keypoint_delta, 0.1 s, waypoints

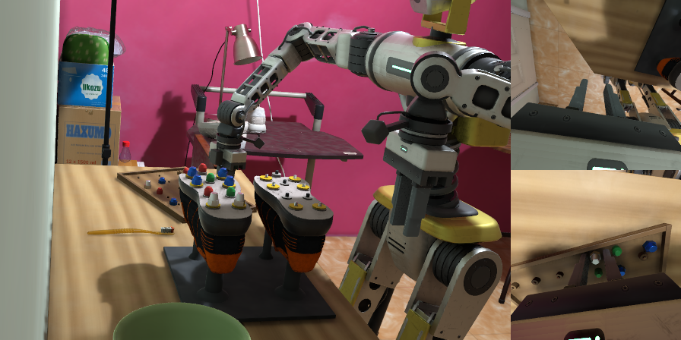R -19 548 1626, 0 100 0, 57 0 -82, 27. L 249 303 849, 0 100 0, -26 0 97, 30. Base. Camera 1350, 3 28 96, 99 -12 0

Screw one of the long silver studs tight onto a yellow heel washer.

R501499499498500502498501502 L500500500 B500500500
